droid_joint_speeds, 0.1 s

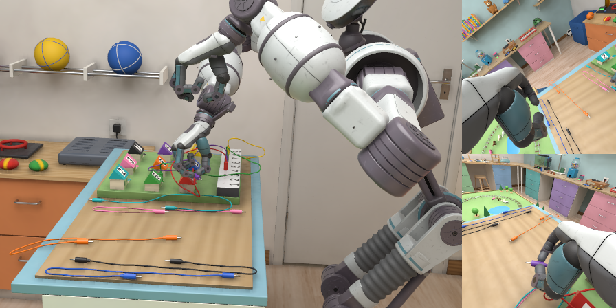R joints 132 29 -117 122 54 -32 85, 569 141 119, -24 31 -92, 80 60 0, 0, tips 25 44 133, 27 71 136, 9 56 80. L joints 28 83 38 129 85 -93 34, 520 450 405, 0 0 -100, -100 1 0, 8, tips 24 -39 133, 26 -79 135, 9 -54 93. Torso joints 399. Base. Camera 319 1790 688, 9 -96 -28, -99 -10 5

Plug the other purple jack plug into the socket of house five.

[0.42, 0.12, -0.12, -0.03, 0.43, -0.09, -0.24, 1.00, 0.000, 0.010, 0.000, 0.000, 0.000, 0.000, 0.000, 0.000, 0.000, -0.01, 0.00, -0.02, -0.01, -0.01, 0.01, 0.00, 0.94, 0.000, 0.000, 0.000, 0.000, 0.000, 0.000, 0.000, 0.000, 0.000, 0.004, 0.000, 0.000, 0.00]
